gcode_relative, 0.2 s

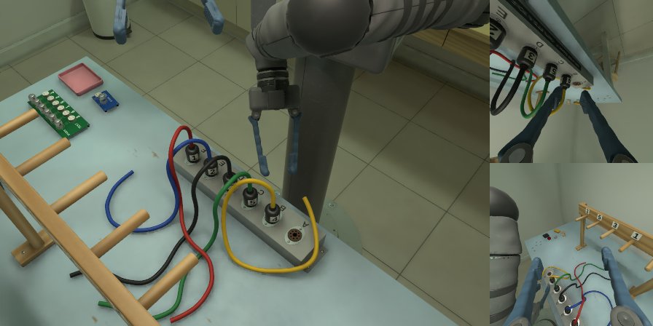R 426 -87 446, 61 64 -48, 76 -65 9, 124. L 335 57 124, 58 44 -69, -59 81 2, 38. Camera 815 289 786, -53 -35 -77, -53 85 -1

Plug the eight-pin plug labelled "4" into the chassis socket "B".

T1 G91 G1 X0.0 Y-0.1 Z0.0
T2 G91 G1 X-9.8 Y-1.8 Z7.4
